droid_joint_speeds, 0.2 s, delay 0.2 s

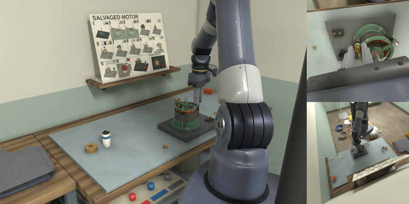R joints 57 35 86 1 60 130, 308 -383 144, 0 1 -100, 14 99 1, 19. Torso joints 534. Base. Camera -24 585 514, 46 -82 -35, -87 -49 0

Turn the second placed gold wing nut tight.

[0.00, -0.03, -0.03, 0.00, 0.06, 0.00, 0.75, 0.000, 0.000, 0.000, 0.00]
